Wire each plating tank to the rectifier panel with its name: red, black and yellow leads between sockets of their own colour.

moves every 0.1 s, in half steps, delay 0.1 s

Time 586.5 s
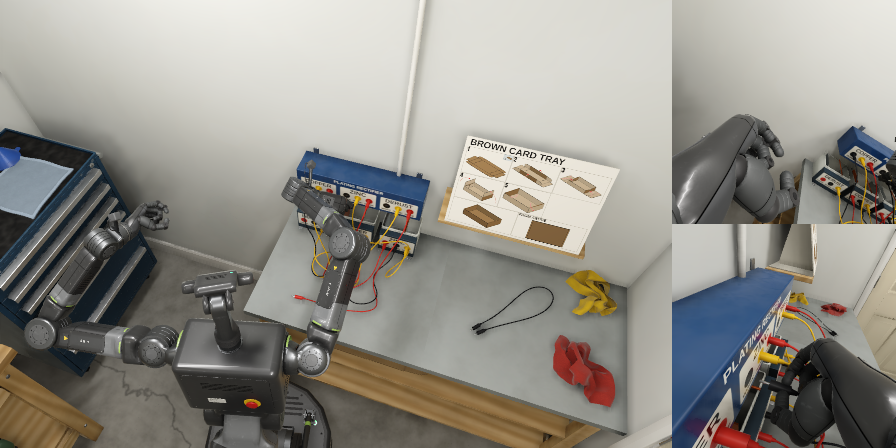C554 R497846516529588538592485463002t518534606i519556608m506546562r490543555l478542551e502798443 L362810478587542525527500404010t517471606i518435608m506457574r490460566l479461560e284835394

hold
hold
hold
R505496503497498503500
R507496507496498504500
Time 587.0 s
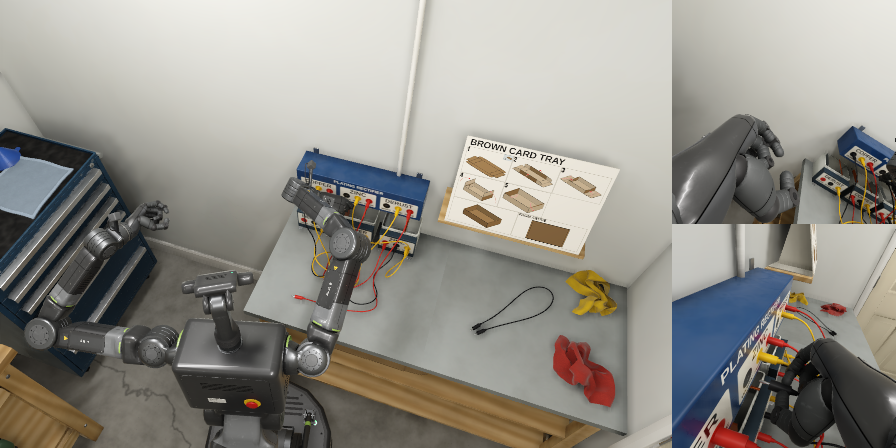C554 R497846516529588538592485463002t518534606i519556608m506546562r490543555l478542551e502798442 L362810478587542525527500404010t517471606i518435608m506457574r490460566l479461560e284835394

R508498512496498504500
R506498513496498501500
R505498512
R505496509
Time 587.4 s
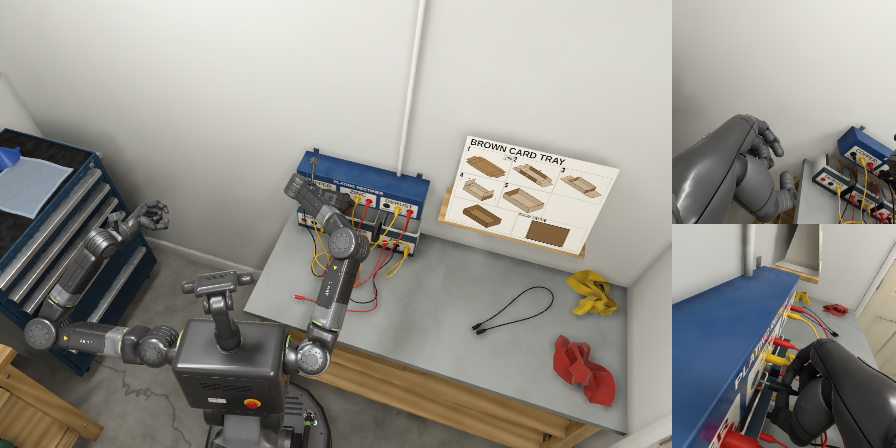C554 R498846519527589536593486465002t518534606i519556608m506546562r490543555l478542551e502799443 L362810478587542525527500404010t517471606i518435608m506457574r490460566l479461560e284835394

R505498509
R507498507
R505498506
hold
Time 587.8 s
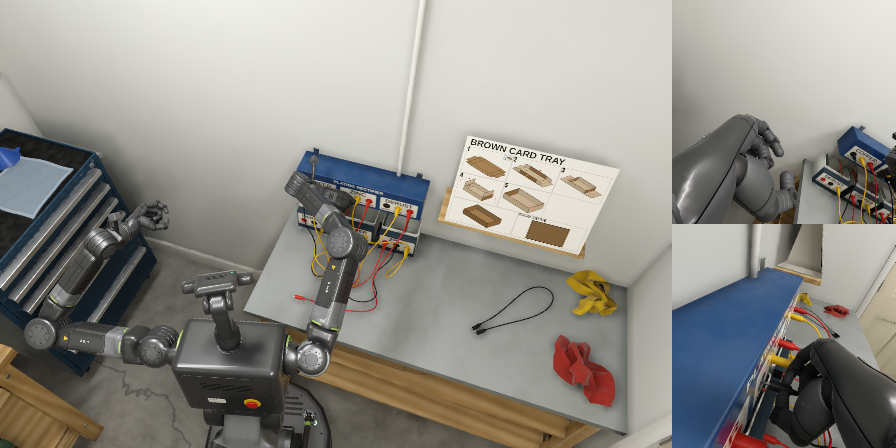C554 R499845520527589536593486465002t518534606i519556607m506546562r490543555l478542551e500800444 L362810478587542525527500404010t517471606i518435608m506457574r490460566l479461560e284835394

Rt502510495i502492495m500499501
R503500500t502511494i502490494
Rt502513493i502488493
Rt503519489i504483489r499500501
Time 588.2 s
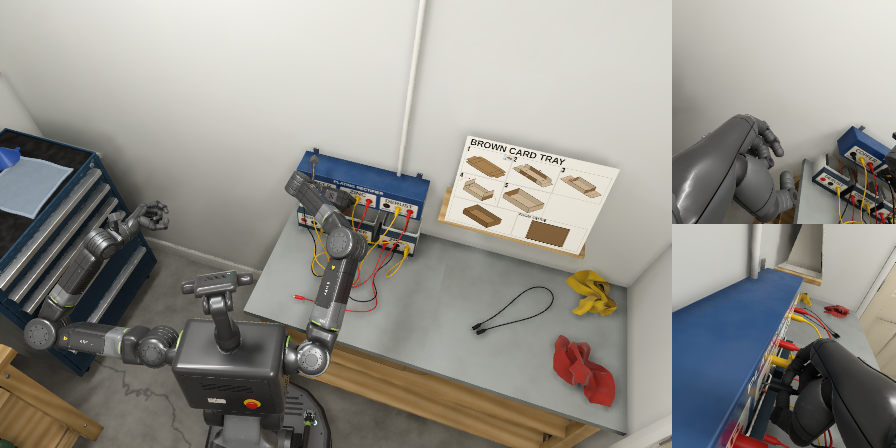C554 R499845521527589536593486465001t517535606i519556607m506545563r490543555l478542551e500800444 L362810478587542525527500404010t517471606i518435608m506457574r490460566l479461560e284835394

R503500500t504523485i504479485
R501500501i502478483
R501500501t504520488i503481487m500500499r500500499
R504500504t503516492i503485491m500501499l500501499
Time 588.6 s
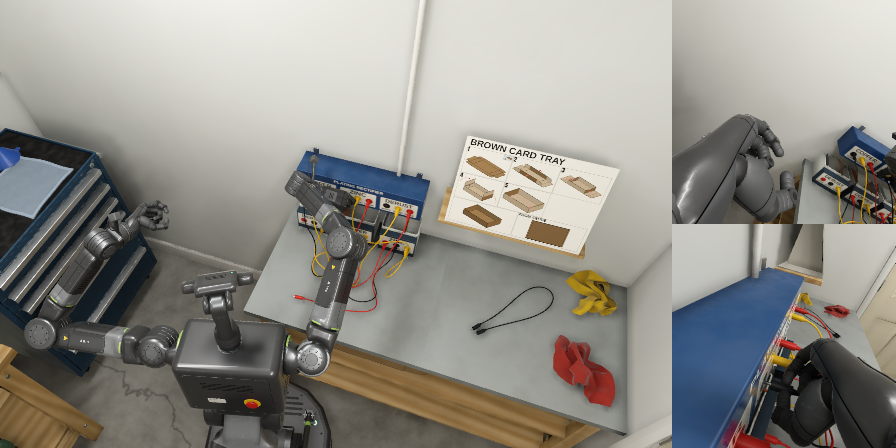C554 R499846521527589536593486465000t517535606i519556608m506545563r489543556l478542551e500800445 L361810478587542525527500404010t517471606i518435608m506457574r490460566l479461560e284835394

R507500510t504517491i504484490
R509500516t504519488i504482487
R509498519t505521487i505480486l501500501
R509498519t505523485i505478484
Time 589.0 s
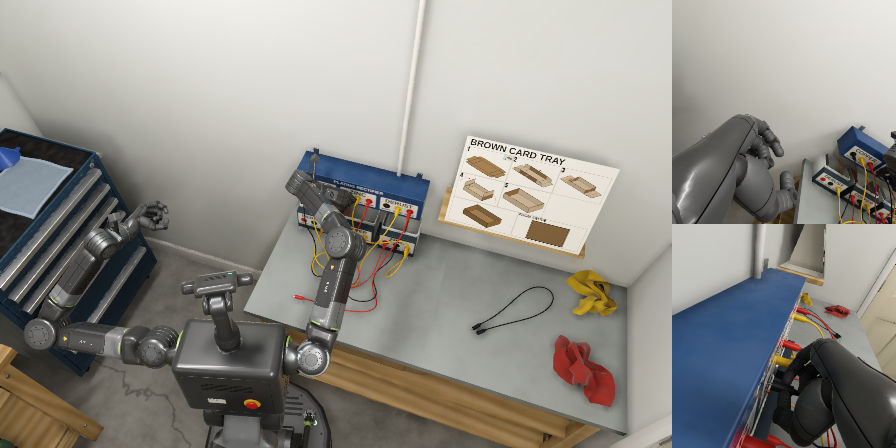C554 R499846522527590535593486465001t516535605i519557608m506546562r490543555l478543550e499801445 L362810478587542525527500404010t517471606i518435608m506457574r490460566l479461560e284835394

R512500522m500499501
R512502522
R510500520t507523485
Rt506523486
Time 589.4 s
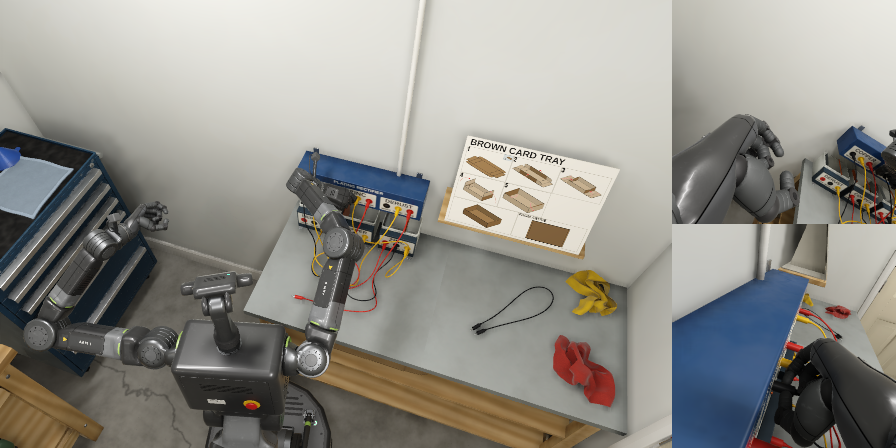C554 R500846524527589535593486465000t514536605i518557608m506545563r490543555l478542551e498802446 L361809477587542525527500404010t517471606i518435608m506457574r490460566l479461560e284835394

hold
hold
hold
hold
R508502509
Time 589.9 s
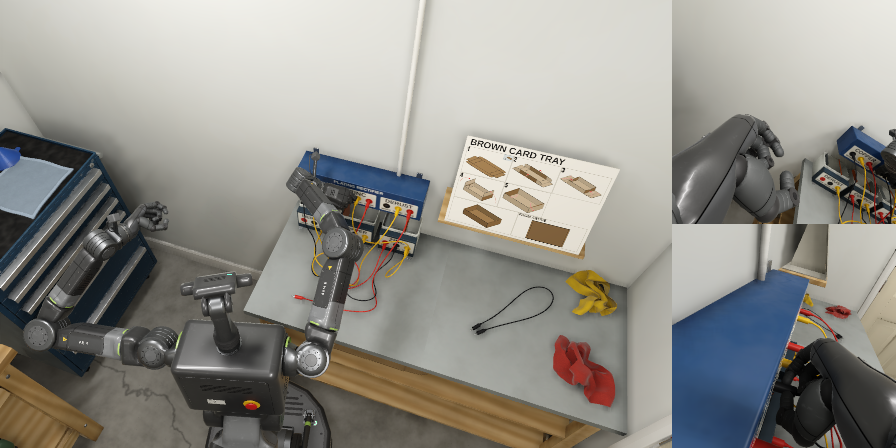C554 R500845524527589536593486465000t513536605i518557608m506545563r490543555l478542551e498803447 L361809477587542525527500404010t517471606i518435608m506457574r490460566l479461560e284835394

R505502503
R504500499
R503500497
R503500497
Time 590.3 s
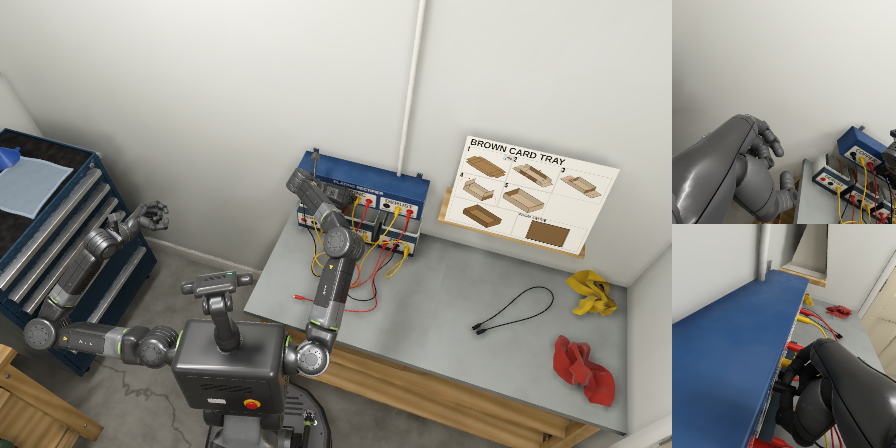C554 R500845524527589536593486465000t513536605i519557608m506545563r490543555l478542551e498802446 L362810478587542525528500404010t517471606i518435608m506457574r490460566l479461560e284835394

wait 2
Rt505518490i504483489
Rt501506497i501493497
Rt500499500i500500501
Rt500499500i500501500
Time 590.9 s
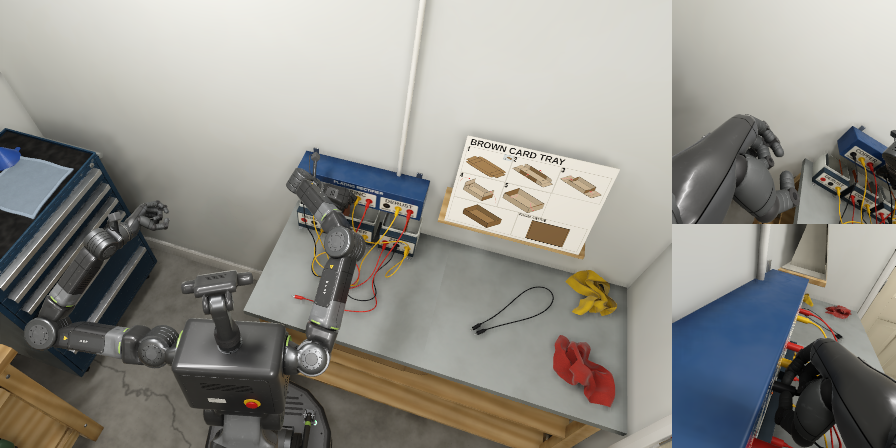C554 R500845524527589536593486465000t514536605i518557608m506545563r490543555l478542551e499802446 L362810478587542525527500404010t517471606i518435608m506457574r490460566l479461560e284835394

Rt500498500i500502500
Rt500497500i500502499
Rt501494500i500507499m500500502r500499501l500499501
Rt502493501i499507499m500499506r500499502l501498505
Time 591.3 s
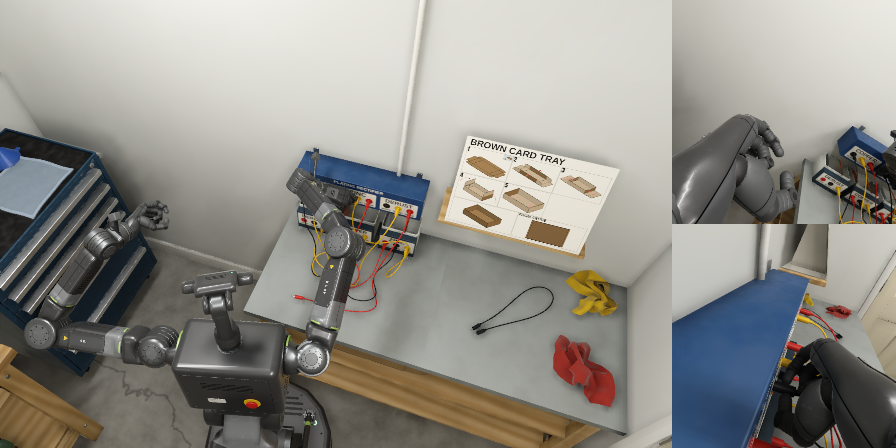C554 R500846524527589536593486465005t513532606i518559608m506545563r490543556l478542551e499802446 L362810478587542525527500404010t517471606i518435608m506457574r490460566l479461560e284835394

Rt503496501i499505500r500498506l500499503
R502498496t503501501m500500506r500499504l501498505
Ri499502501m500500506r500498506l500500503
R502492493i499502501r500499505l500500503
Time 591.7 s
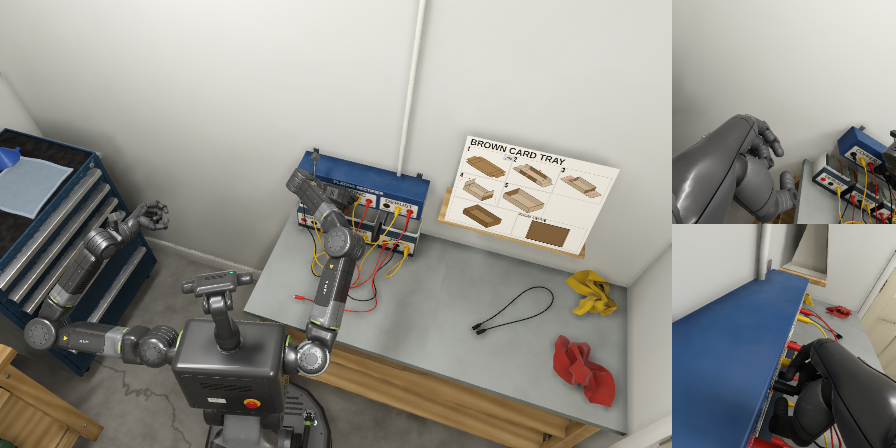C554 R499846524527589536593486466011t517528607i518564607m506544570r490541561l478540556e499802446 L361810478587542525528500404010t517471606i518435608m506457574r490460566l479461560e284835394

R499484490m500500502l500500502e496486493
R494474481m500500502r500500502
R489468472i500499500r500500501
R483470451r500500501l501500501
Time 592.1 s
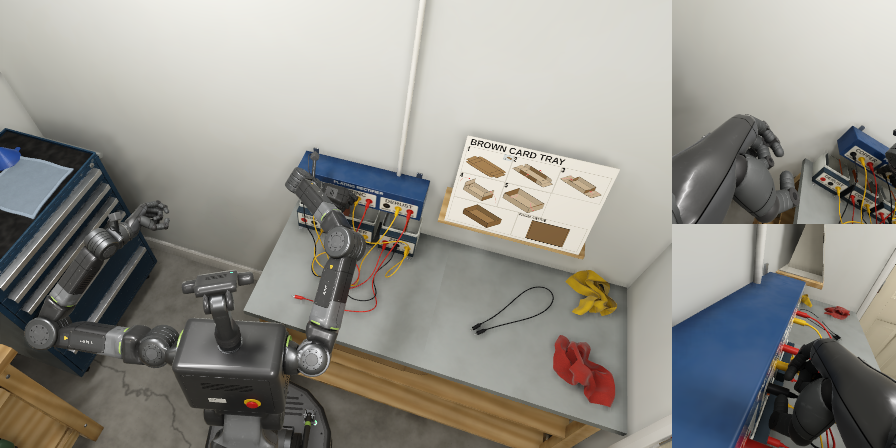C554 R499843522527589536593486465010t517530607i517566608m506544574r490540565l478540558e499800445 L362810478587542525527500404010t517471606i518435608m506457574r490460566l479461560e284835394

R480476430
R474480411l500499501e528456456
R474482402l500499501e518444449
R475484407e504438445
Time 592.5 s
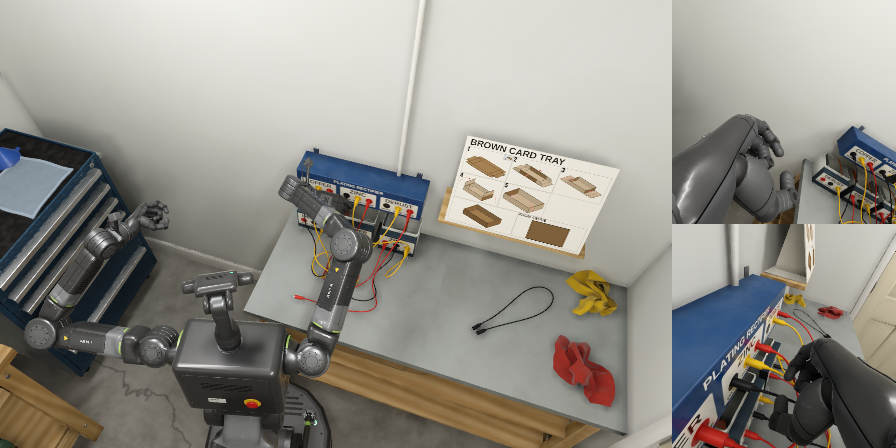C554 R494838508527589536593486466010t517530607i517565608m506543574r490540566l478539559e503794439 L362810478587542525527500404010t517471606i518435608m506457574r490460566l479461560e284835394

R480486421499500501500e500450455
R485490444e502470469
R491492463e505484482
R498496480e502494493
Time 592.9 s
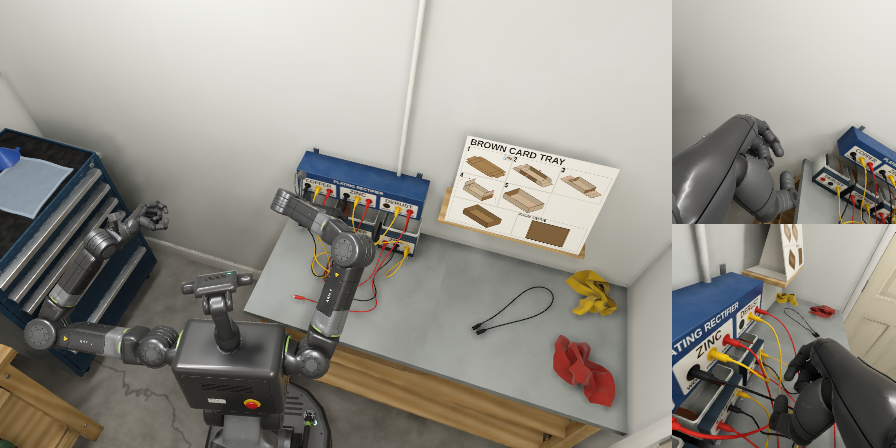C554 R490836494527589536593486466009t517530607i517565608m506543574r490540566l478539560e504784430 L361810478587542525527500404010t517471606i518435608m506457574r490460566l479461560e284835394

hold
hold
R501498499
hold
B499498500
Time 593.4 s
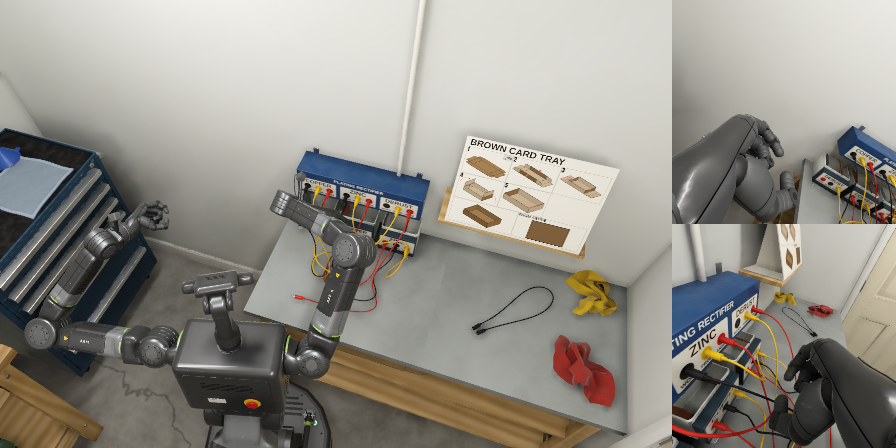C554 R490836493527589536593486466009t517530607i517565608m506543574r490540566l478539560e505783429 L362810478587542525527500404010t517471606i518435608m506457574r490460566l479461560e284835394

B494492500
B488482501
B481472501
B475464501
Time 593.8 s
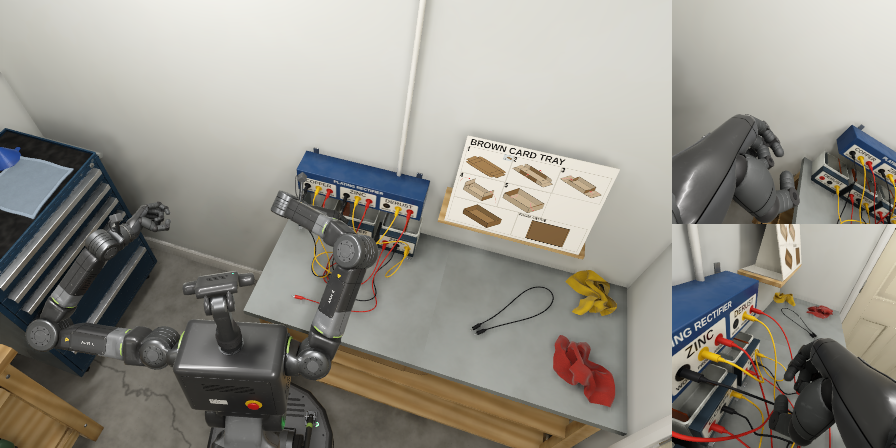C554 R492836491527590535593486466009t517530607i517565608m506543574r490540566l478539560e508783426 L364810477587542525528499404010t517471606i518435608m506457574r490460566l479461560e287835392

B470457501
B466450501
B464447501
B462444502
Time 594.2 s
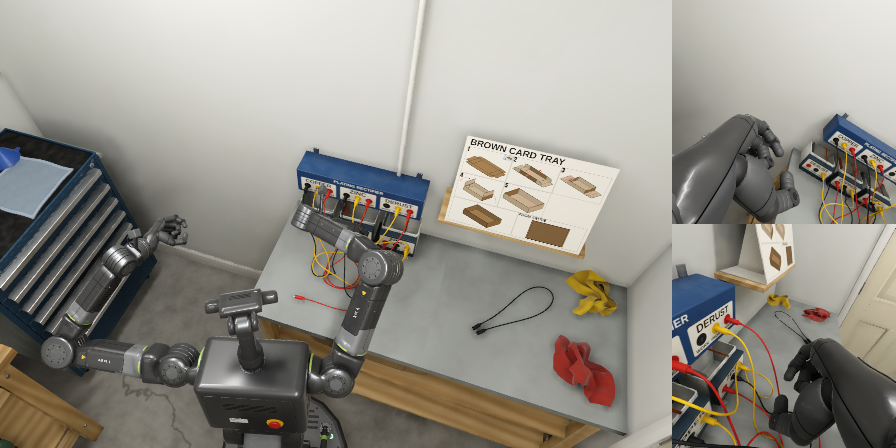C554 R509836478526589536593486466009t517530607i517565608m506543574r490540566l478539560e525783413 L381809462587542525528500404010t517471606i518435608m506457574r490460566l479461560e303835378

B462444502
B462445502
B465449501
B468453501
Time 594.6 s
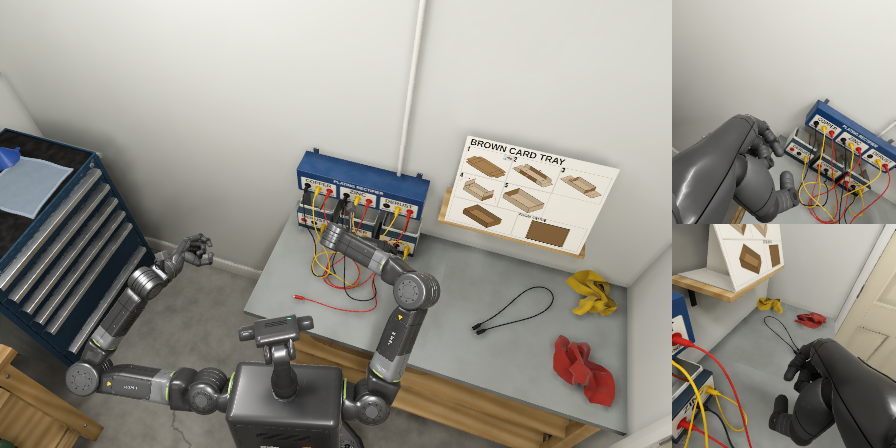C554 R531836460526590536593486467009t517530607i517565608m506543574r490540566l478539560e547783396 L404809444587542526528500404010t517471606i518435608m506457574r490460566l479461560e326835360

B471458501
B476465501
B482474501
B489483500
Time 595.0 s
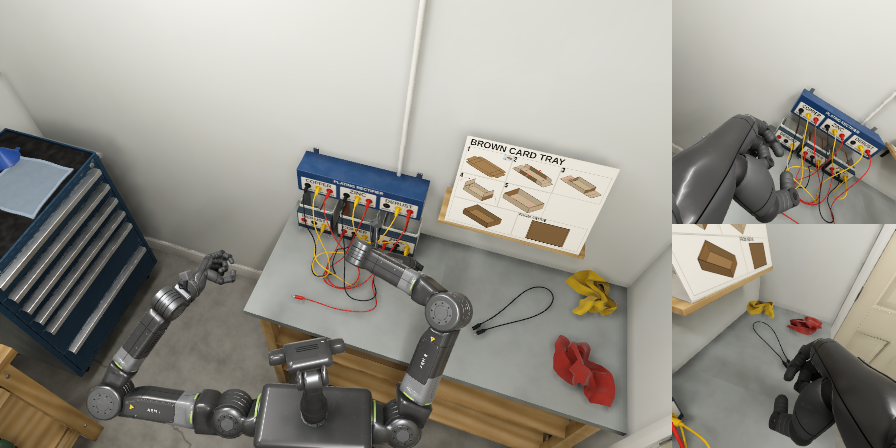C554 R549836447526590536593486467009t517530607i517565608m506543574r490540566l478539560e564783383 L421809431587542526529500404010t517471606i518435608m506457574r490460566l479461560e343835346

hold
hold
hold
hold
